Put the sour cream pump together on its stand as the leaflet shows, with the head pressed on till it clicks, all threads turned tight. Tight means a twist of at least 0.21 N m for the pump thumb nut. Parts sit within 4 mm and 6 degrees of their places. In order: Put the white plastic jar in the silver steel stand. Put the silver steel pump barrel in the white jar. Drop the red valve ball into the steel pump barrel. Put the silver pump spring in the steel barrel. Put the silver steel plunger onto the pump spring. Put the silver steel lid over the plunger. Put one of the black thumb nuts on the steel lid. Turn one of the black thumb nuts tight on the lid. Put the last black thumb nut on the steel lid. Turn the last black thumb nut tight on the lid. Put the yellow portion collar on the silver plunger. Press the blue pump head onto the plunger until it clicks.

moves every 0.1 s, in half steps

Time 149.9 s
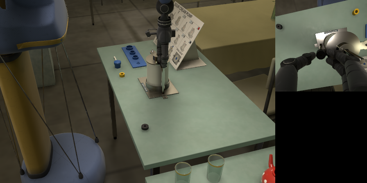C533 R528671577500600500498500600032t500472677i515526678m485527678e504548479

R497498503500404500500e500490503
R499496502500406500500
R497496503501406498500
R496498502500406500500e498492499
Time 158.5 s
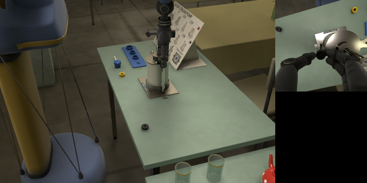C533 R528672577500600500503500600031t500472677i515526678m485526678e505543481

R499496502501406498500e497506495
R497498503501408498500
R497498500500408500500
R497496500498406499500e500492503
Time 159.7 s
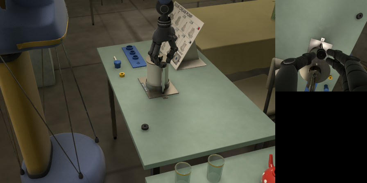C533 R528672577500600500418500443031t500472677i515526678m485526678e505538483

R499496502500404500500
R499498502501406498500e499488507
R497500500501406498500
R497498503501404498500
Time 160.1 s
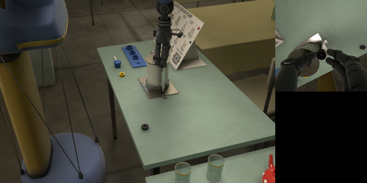C533 R528672577500600500475500403031t500472677i515526678m485526678e505535485

R496500502500404500500e500492503
R499500502500404500500
R499500502501404498500e499488507
R496500502501410498500
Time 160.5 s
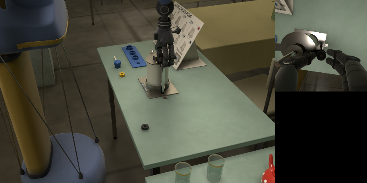C533 R528673577500600500545500411031t500472677i515526678m485526678e505532486

R496498502500442500500
R499498502500478500500
R499498502
hold
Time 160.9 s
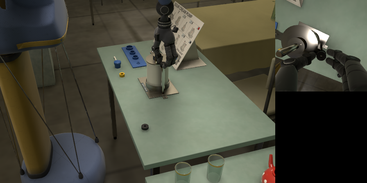C533 R528673577500600500560500420031t500472677i515526678m485526678e505531487

Rt500504500i500497500m500497500
Rt500505500i500496500m500496500e499512494
Rt500505500i500496500m500496500e499520489
Rt500501499i500496500m500496500e497524485
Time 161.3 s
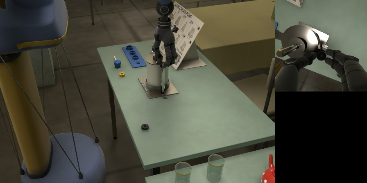C533 R528673577500600500560500420024t500476677i515522678m485522678e505533486

R499498502500502500500t500500499i500496500m500496500e497524485
R499498502498504499500i500496500m500496500e499520489
R499496502498506499500i500496500m500499500
R496498502500520500500i500495500m500501500
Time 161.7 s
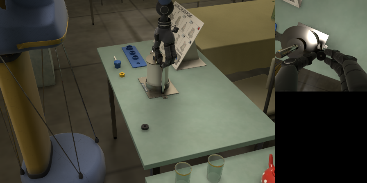C533 R528673577500600500558500418023t500474677i515519678m485520678e505536485

R497498503500538500500t500507498i500496498m500494498
R499498502500564500500t500514495i500491496m500488496
R496496502500584500500t500516494i500490495m500486495e498512493
R496496502499594502500t500516494i500489496m500486495
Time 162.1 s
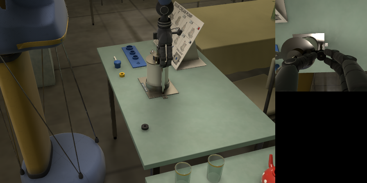C533 R528673577500600500508500400019t500476676i515518677m485519678e505538483

R497496503499596502500t500518493i500487495m500485494
R497496503500598500500t500521491i500485494m500482493e498516493
R496496502500598500500
R496496502500596500500
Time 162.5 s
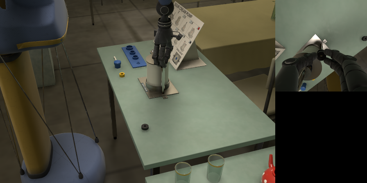C533 R528673577500600500440500420019t500477676i515518677m485519678e505541482

R497496503500596500500e498516496
R497496503499596502500
R497496503499596502500
R497496503500598500500e496512492
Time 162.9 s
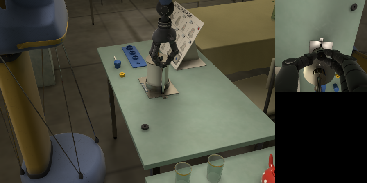C533 R528673577499600500402500479019t500477676i515518677m485519678e505544481

R497494503498596499500
R496494505498590499500e500500500
R496496505500582500500e498498499
R497494503500574500500
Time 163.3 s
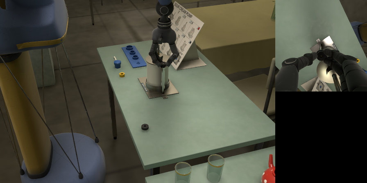C533 R528673577500600500409500542019t500477676i515518677m485519678e505544481

R497494503500564500500
R499496504500556500500e498508496
R499494504500550500500
R499494504500544500500
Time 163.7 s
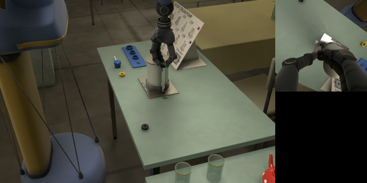C533 R528673577500600500434500575019t500477676i515518677m485519678e505545481

R499496504500540500500
R499494504500536500500
R499494504500534500500
R499494504500534500500e498502499
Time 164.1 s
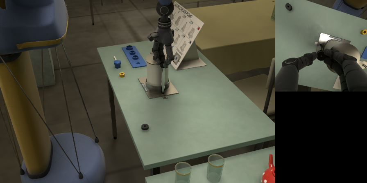C533 R528673577500600500457500590019t500477676i515517677m485519678e505547480

R499494504500534500500
R499494504500534500500
R499494504498536499500
R499494504498536499500
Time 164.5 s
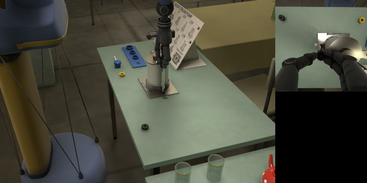C533 R528673577500600500482500598019t500477676i515517677m485519678e505547480

R499494504500534500500e497500495
R499494504500534500500
R499494504500534500500
R499494504500534500500
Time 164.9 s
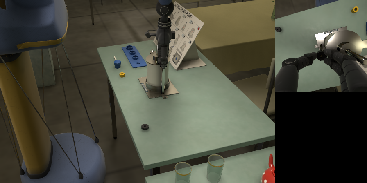C533 R528673577499600500504500600019t500477676i515517677m485519678e505548480

R499494504501536498500
R499494504500536497500
R499494504498530499500
R501494506500520500500
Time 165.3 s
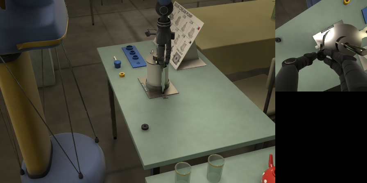C533 R528673577500600500528500596018t500477676i515517677m485519678e505549479

R501494506500514500500
R500494503500514500500e498498499
R502494504500514500500
R502494504500512500500
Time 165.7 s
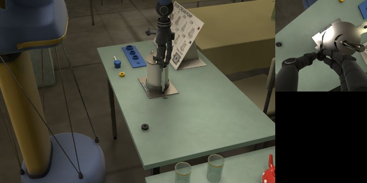C533 R527673577499600500538500592018t500477676i515515677m485519678e505549480

R502494504500512500500
R503494503501512498500
R503494503501512498500i500489496
R503494503498512499500
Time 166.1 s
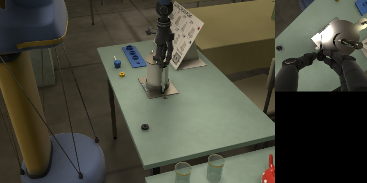C533 R527673577500600500545500589017t500477676i515515677m485519678e504550479

R503494503498512499500
R503494503500512500500
R504494501501518498500
R504494501501526498500
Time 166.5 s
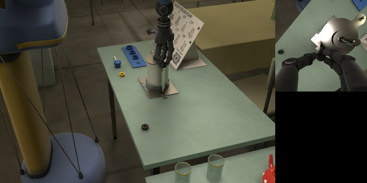C533 R527673577500600500555500583017t500477676i515514677m485519678e505550479

R504494501500528500500e497500495
R504496501498522499500m500481492
R504496501498516499500
R503494500500514500500
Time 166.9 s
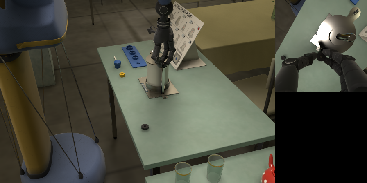C533 R527673577499600500567500575017t500477676i515513677m485519678e505550479

R499498502500498500500
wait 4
Rt500515495i500494498m500486495
Rt500504499i500498500m500496499
Rt500499500i500501500m500501500
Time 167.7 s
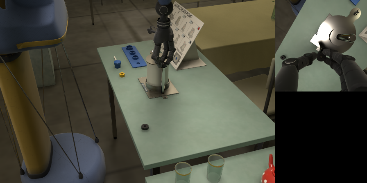C533 R527673577500600500565500576019t500475676i515514677m485521678e505550479

Rt500498500i500502500m500502500
Rt500497500i500504500m500503500
Rt500496500i500506500m500505500
Rt500489500i500518500m500511500
R497496500t500492500i500520500m500509500
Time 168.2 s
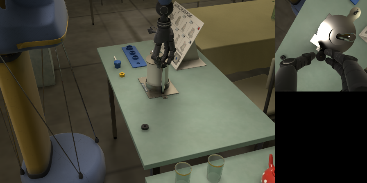C533 R527673577500600500565500576032t500469676i515522677m485527678e505551479

Rt500497500i500512501
Ri500503501
hold
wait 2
R497494503
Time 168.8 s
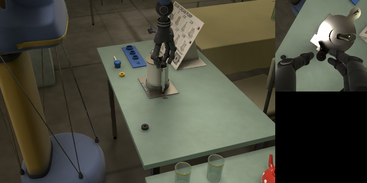C533 R527673577500600500565500576044t500466676i515533678m485533678e505550479

R496488502
R496470502e494482498
R499452502500498500500e490450497
R499432502500490500500e486432499
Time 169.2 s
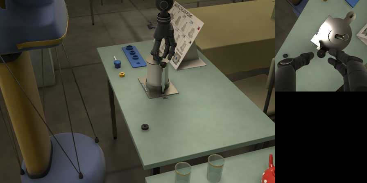C533 R527666577500600500564500577044t500466676i515533678m485533678e504545479

R497420503500478500500e483438496
R496416502500458500500e479448491
R495428496500440500500e478452490
R488464477500434500500e472450487
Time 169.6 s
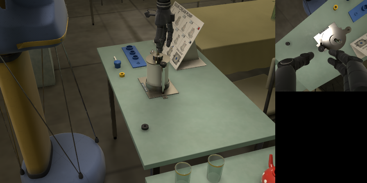C533 R527651577500600500540499592044t500466676i515533678m485533678e499532478

R480502458497432500500e470476470
R476528447500432500500e467512458
R476542444500434500500e468530451
R474546443500434500500e467548445
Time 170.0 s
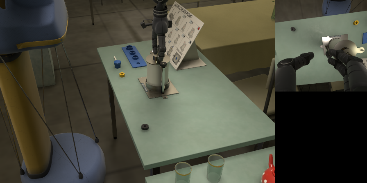C533 R523656566500600500491500600044t500466676i515533678m485533678e493531470

R473546444500432500500
R476546444498432499500
R476546444498432499500
R475546446498432499500e458536450
